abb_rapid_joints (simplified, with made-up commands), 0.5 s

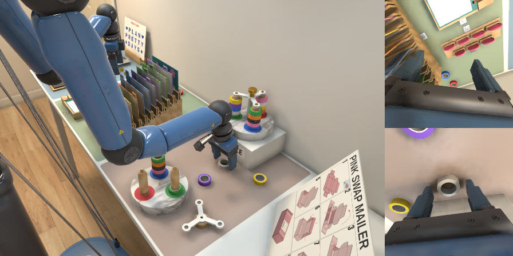R joints 8 5 86 0 -79 -1, 506 -275 884, 20 -3 -98, 12 99 0, 66. L joints 15 15 103 0 -113 -60, 512 332 1049, 9 2 -100, 70 71 8, 94. Torso joints 832. Base. Camera -135 -709 1573, 60 55 -58, 68 -73 1
T_ROB_R: MoveAbsJ [8.1,4.7,85.8,0.2,-78.6,-1.1], v10, fine, tool0;
T_ROB_R: g_MoveTo 65.7;
T_ROB_L: MoveAbsJ [15.0,15.0,103.1,-0.1,-112.9,-60.0], v10, fine, tool0;
T_ROB_L: g_MoveTo 94.0;
Set_torso [831.7];
Set_base [0.0,0.0,0.0];

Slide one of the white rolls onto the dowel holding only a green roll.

T_ROB_R: MoveAbsJ [8.1,4.8,84.7,0.2,-77.6,-1.1], v10, fine, tool0;
T_ROB_R: g_MoveTo 38.7;
Set_base [0.2,0.1,0.0];
